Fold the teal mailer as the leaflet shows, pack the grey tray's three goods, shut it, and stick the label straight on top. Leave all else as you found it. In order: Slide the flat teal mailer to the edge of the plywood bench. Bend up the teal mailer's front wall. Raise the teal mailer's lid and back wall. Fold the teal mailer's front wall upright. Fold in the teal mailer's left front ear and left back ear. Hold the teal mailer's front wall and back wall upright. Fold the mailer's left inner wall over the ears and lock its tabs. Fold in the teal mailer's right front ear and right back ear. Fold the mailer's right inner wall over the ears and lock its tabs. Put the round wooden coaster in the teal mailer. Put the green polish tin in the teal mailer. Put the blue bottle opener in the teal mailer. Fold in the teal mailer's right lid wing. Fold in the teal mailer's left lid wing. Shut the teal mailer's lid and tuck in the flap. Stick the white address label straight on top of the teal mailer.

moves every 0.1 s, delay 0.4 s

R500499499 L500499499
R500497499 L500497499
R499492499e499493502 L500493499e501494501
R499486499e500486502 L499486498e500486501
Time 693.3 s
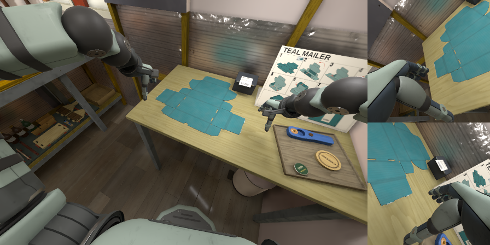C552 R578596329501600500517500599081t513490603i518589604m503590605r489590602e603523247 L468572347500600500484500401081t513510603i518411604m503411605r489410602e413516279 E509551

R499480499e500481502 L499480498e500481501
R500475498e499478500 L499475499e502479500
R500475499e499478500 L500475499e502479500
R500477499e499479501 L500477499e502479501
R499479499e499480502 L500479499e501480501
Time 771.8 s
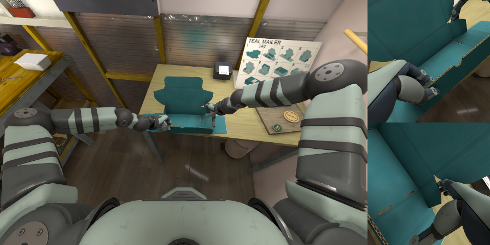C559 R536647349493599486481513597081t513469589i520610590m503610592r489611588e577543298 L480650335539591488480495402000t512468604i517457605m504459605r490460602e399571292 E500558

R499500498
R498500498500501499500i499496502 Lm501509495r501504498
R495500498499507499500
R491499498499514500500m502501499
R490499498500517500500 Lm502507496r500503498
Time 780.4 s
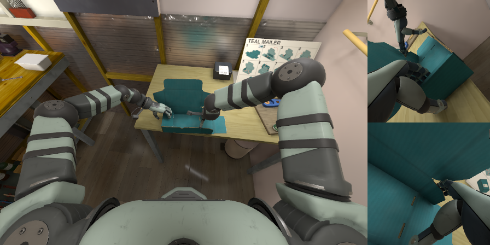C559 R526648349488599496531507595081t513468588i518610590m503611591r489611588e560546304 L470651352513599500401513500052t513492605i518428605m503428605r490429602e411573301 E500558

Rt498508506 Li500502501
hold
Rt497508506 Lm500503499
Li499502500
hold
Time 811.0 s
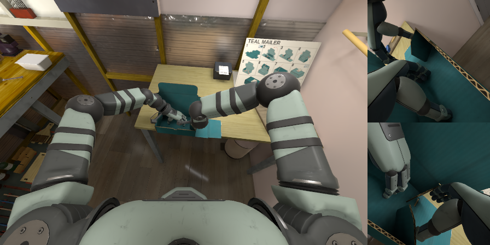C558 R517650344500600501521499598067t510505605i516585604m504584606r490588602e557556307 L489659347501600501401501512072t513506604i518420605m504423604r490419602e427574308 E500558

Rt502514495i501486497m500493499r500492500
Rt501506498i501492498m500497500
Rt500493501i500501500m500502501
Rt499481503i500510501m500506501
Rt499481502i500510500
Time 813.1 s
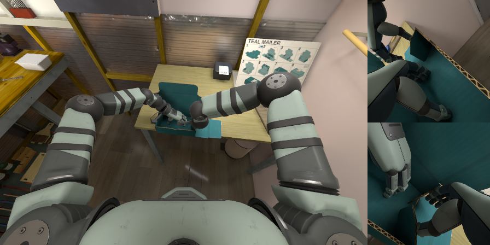C558 R520650343500600501519499598053t512507604i517572605m504573605r489574602e563555307 L489659347501600501401501512072t513506604i518420605m504423604r490419602e427574307 E500558

R519507523488494496500 L495504496
R516507522489494497500 L491493497498498502500
R509503513494496498500 L484495498499497501500
L479501499500496500500i500499500e485505494
R499498497500500500500 L484509497500497500500e493509497
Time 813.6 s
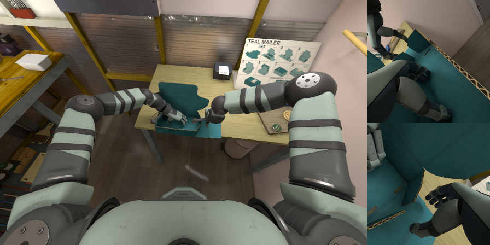C558 R533651348502600494510506599054t513506604i517572605m504573605r489574602e573553304 L488659347501600501401501512072t513506604i518420605m504423604r490419602e427574308 E500558

L493514498e503511500
L497515498t500501500
R501502501 L497515498
hold
Lt500499501
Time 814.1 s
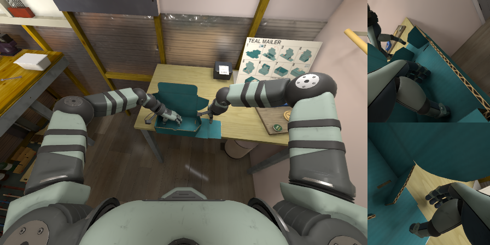C559 R538652352506598483505517599054t513506604i517572605m504573605r489574602e574554303 L482659346501600500400501507070t512501604i518419605m503418605r490419602e420573304 E500558

L495515498t500498501
hold
R500501500 Li499501500m499500502
R507506500500502498500 L495515498499499501500t499498500
R515512499500504496500 Lt499497500
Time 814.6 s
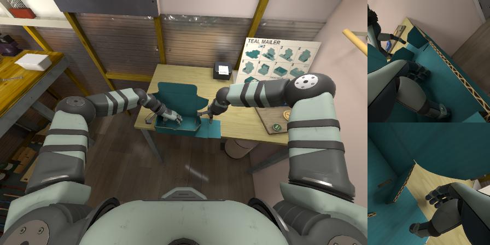C558 R538652353505598483505517599054t513506604i517572605m504573605r489574602e573554304 L482659348500600501400500507071t513503604i518419605m504420604r490419602e421574306 E500558

R512515498e503511501 L495515498499500502500
R504515498e503512501 Lm498500502
R500510494
R498505489 Lm498501503
R498505486 Lt499497501i501500500
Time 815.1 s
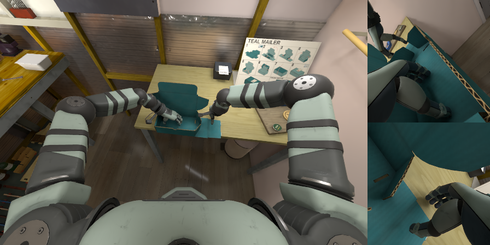C558 R542656353508598483509516598054t513506604i517572605m504573605r489574602e574557304 L482659348500600501400500507071t513503604i517420605m504419604r490419602e421574306 E500558

R498503486
R498496489498500500500i501494501
R496487493500501501500
R489485490505504503500i501494500m500495500
R481487484509507505500m500494500 Lt498496500
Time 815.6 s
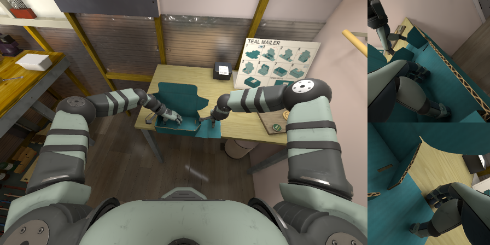C558 R542658349508599485509515599056t513506604i517577605m504573605r489574602e576558304 L482659348501600501400501507071t513502605i518420605m504419605r490419602e421574306 E500558

R476489485511508504500i500499500
R474491489509507504500i499502500m500499500 Lm498500502
R472495495505503503500m500501500
R473498501
R475500504i500501500e477505505 Lm498501502
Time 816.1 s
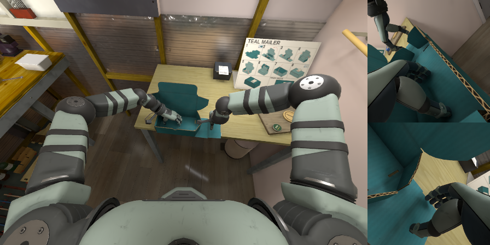C558 R536652343502600494516505599053t513506604i518570605m503572605r489574602e573554304 L482659348501600501400501507071t513503605i518420605m504419605r490419602e421574306 E500558

R477501504e479506504
R478500504e480504503
R478500505e479505503
R480500505500501500500
R482500504
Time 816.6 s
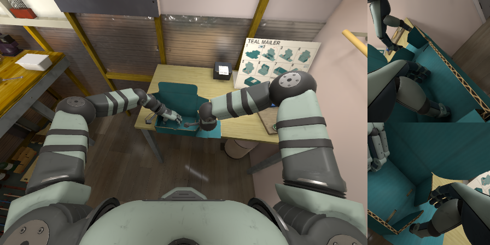C558 R523650342499600501520499598054t513506605i517572605m503573605r489574602e563555307 L482659348501600501400501507071t513502604i518420605m503419605r490419602e421574306 E500558

R484500503t503499500i501500500 Lt498496501
R487501503
R493501502 Lt498495501
Rt502499500
Lt498496500
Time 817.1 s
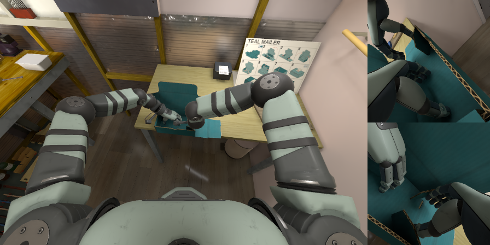C558 R511649344499600501521499598053t511507604i517572605m503573605r489574602e552557308 L482659348501600501400501507071t513502604i518420605m503419605r490419602e421574306 E500558

Lm498502502
Ri500501500
Rt500499500
hold
R501501502
Rt499498500
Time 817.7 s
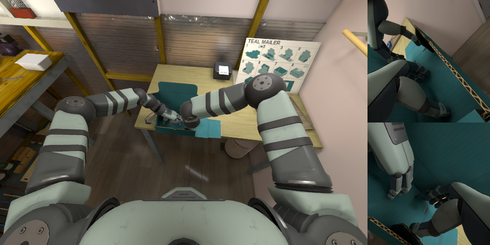C558 R509650344499600501521499598053t514506605i518572605m503573605r489574602e550557308 L482659348501600501400501507070t513502604i518420605m503419605r490419602e421574306 E500558

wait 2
Rt499496500i500505500m500503500r500503500 Lt498495501
Rt499491500i500509500m500507500r500506500
Rt499487499i500514499m500509500r500509500
Rt500485498i500513499m500510500r500509500 Lm498503502
Rt500488497i500512497r500507500
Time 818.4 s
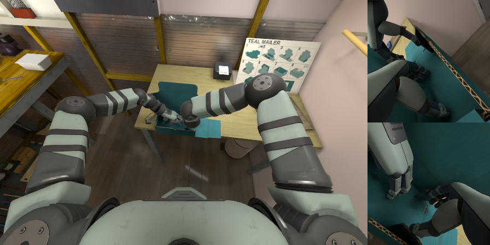C558 R509650344499600501521499598054t513505605i518572605m503573605r489574602e550557308 L482659348501600501400501507070t513502604i518420605m503419605r490419602e421574306 E500558

hold
Rr500501500 Lt498495500
Ri500503499
Rt501495498
Rt501496498i500501500
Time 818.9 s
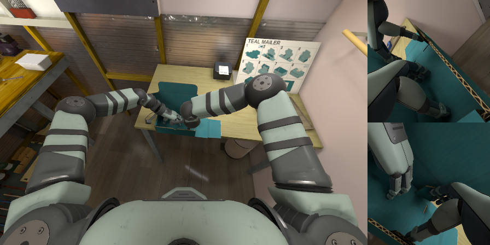C558 R509650345499600501521499598081t512492604i518588604m503585606r489586602e550557308 L482659348501600501400501507070t513502605i518420605m503419605r490419602e421574306 E500558

hold
Rt502497499i500499501
R500495500t502498499
R501485500t500499499i500498500
R502477500t502499499i501500500
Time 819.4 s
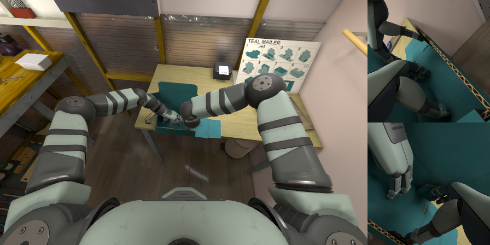C558 R509650344499600501521499598081t512491603i518590604m503586605r489586602e550557308 L482659348501600501400501507071t513502604i518420605m503419605r490419602e421574306 E500558

R503476500t499498500i500497501m500498500
R502481501t500506501i500490502m500493500
R501491501t501521503i499482502m500489500 Lm499504502
Rt499487495i500505499m500503500
Rt501493500
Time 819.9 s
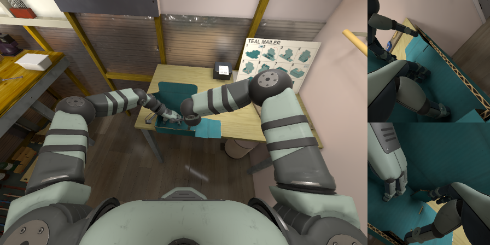C558 R509644344499600501521499598081t514492602i517584606m503586605r489586602e552553307 L482659348501600501400501507070t513502604i518420605m503419605r490419602e421574306 E500558

Rt500493500
Rt499504502 Lt498494501
hold
hold
R499511500502496499500 L496512498499499501500
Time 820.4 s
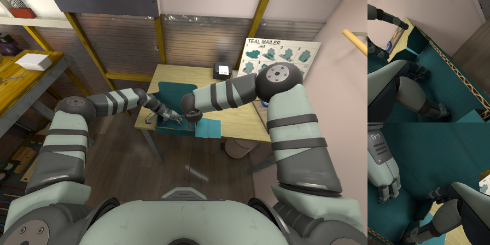C558 R510639344499600501521499598081t514489603i517582606m503583606r489586602e553549306 L482659348501600501400501507071t513502604i518420605m503419605r490419602e421574306 E500558

R497521500504493499500 L495509498498499498500m498504501
R496523499504493500500e499518504 L496506499498500496500
R495520497504494500500 L496504499499500495500t499495501m500502500
R497513494503496500500 L497504498t499496501m501498499
R498505492 Lt498498500
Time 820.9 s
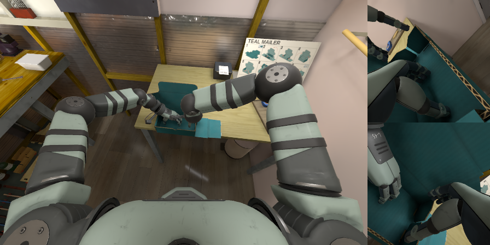C558 R509640344500600502518498598080t513494604i518586605m503586605r489586602e552550307 L481659348501600501400501507070t512502605i518420605m503419606r490419602e420574306 E500558

R499502491 Lm501498499
R499502491t500499500 Lt499500500
Rt500497499 Lt499501500
R500498497 Lt499502500
R501487500500503499500t500496499
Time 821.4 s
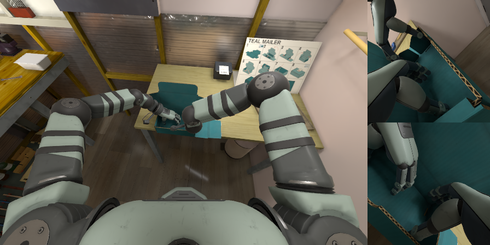C559 R508649341500600508509492599079t513494605i518586605m503586605r489586602e551556307 L481658347506600500400506506065t512498605i518420605m503421606r490419602e418574304 E500558

R501475501500506500500t499495499 Lt498503499
R504470495501501502500t499496499 L499509498500502501500
R509473488503494504500 L499512498500504503500t498503499
R515484481505489506500t500499500e537489495 L499515498500505504500t498503500
R518495477506486507500t500501500e547501495 L498517499500504504500t497503500
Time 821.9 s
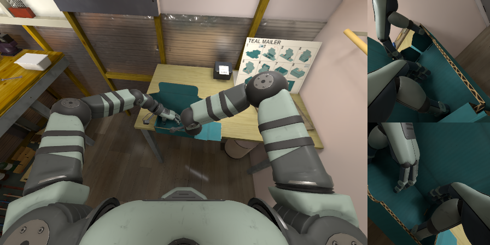C559 R507645339500600508512492599079t513494605i518586605m503586605r489586602e549552306 L481658347506600500400506506067t513499605i518420605m503420605r490419602e418574304 E500558

R519500475506485508500 Lt497503500
R516502475505485508500 L495516499499501500500m500499501
R513501479505487507500e568517476 Lt496501499i499500500
R511500483504489506500e562519472 Lm500498501
R509498488504492505500e550519472 Lm500498502
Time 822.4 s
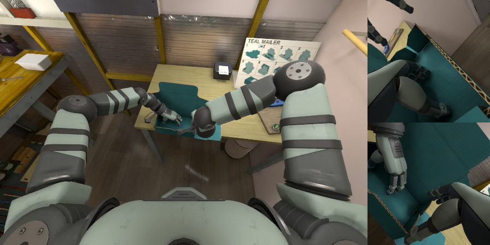C558 R513636333491599514500486599081t512492604i518586605m503586605r489586602e564547305 L481659348500600501401499512069t515502605i518420605m503420604r490419602e423573307 E500558

R505498495503496503500e530513481 Lt495500500
Re509506494 Lm500497502
hold
Lt494499500m499496502
hold
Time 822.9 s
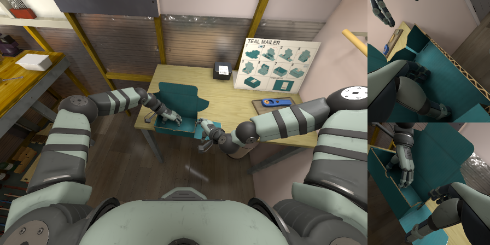C558 R520636322475595519481476595081t512493604i518586605m503586605r489586602e596556293 L481659348500600501401500513070t514503604i518420605m504421604r490419602e422574307 E500558

R499500501 Lt493499500m499496502
R498500501
hold
Lm499495502
hold
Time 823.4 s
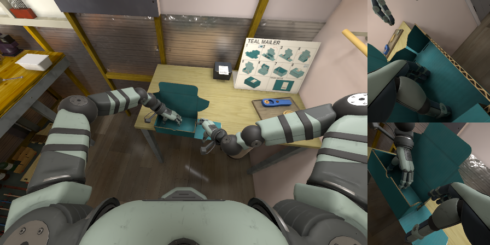C558 R520636321474595520480475595080t512493604i518586605m503586605r489586602e598557291 L481659348500600501401500513070t514503604i517419605m504420605r490419602e423574307 E500558

Lt493499499
Lt492499499
R500503500501500500500t500497499i500503499m500503500r500504500
R503507498504500501500t500494497i500507497m500507498r500507498 Lm499495502
R506510496506501501500t500491496i500509495m500510496r500510496
